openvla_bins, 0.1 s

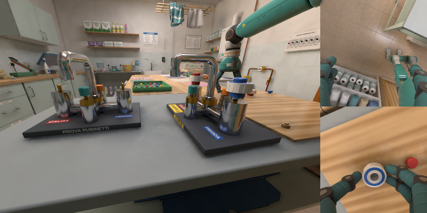R 321 -81 550, 3 94 34, 99 1 -12, 41, tips 0 -30 145, 12 28 146, -12 29 147. L -428 -61 -141, 0 94 34, 87 -17 47, 126, tips 0 75 145, 12 -74 147, -12 -74 147. Base. Head -30 20. Camera 1011, 0 -94 -34

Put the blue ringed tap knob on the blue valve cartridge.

128 128 128 128 128 128 69 128 130 128 128 128 128 128 126 128 128 128 128 128 128 128 255 128 128 128 128 128 128 128 128 128 128 128 128 128 128
